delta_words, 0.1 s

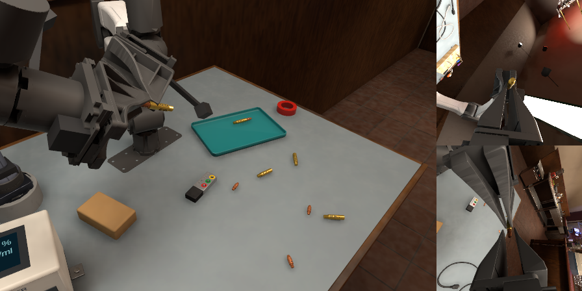R -94 219 362, 72 52 46, 56 -83 4, 19. L -77 232 384, -2 -15 -99, 52 -85 12, 9. Camera 527, 3 62 78, 100 -5 0

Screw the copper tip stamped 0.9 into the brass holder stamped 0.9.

R right 1 near 1 tipnear 15 ccw 10 tipright 14 L right 0 close 5
